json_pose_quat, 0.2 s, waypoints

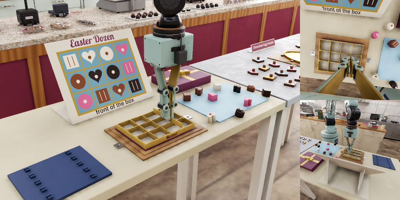R 506 -408 53, 0 0 -100, -100 1 0, 1. Base. Camera 1097 243 503, -57 -71 -42, -78 63 0
{"arm": {"position": [0.506, -0.408, 0.053], "rotation": [0.002, -0.704, 0.710, 0.001], "gripper": 0.001}, "base": [0.000, 0.000, 0.000]}

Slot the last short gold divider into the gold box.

{"arm": {"position": [0.506, -0.408, 0.039], "rotation": [0.002, -0.702, 0.712, 0.000], "gripper": 0.000}}
